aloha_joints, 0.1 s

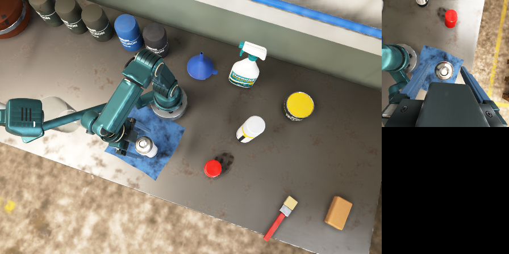R joints 57 3 94 21 90 -109, 149 -148 1100, 24 28 -93, 77 -64 0, 80. Camera 322 -69 1913, -19 10 -98, 44 90 1
[0.996, 0.059, 1.634, 0.364, 1.563, -1.897, 1.00]

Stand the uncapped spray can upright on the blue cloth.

[1.001, 0.069, 1.397, 0.374, 1.783, -1.819, 1.00]
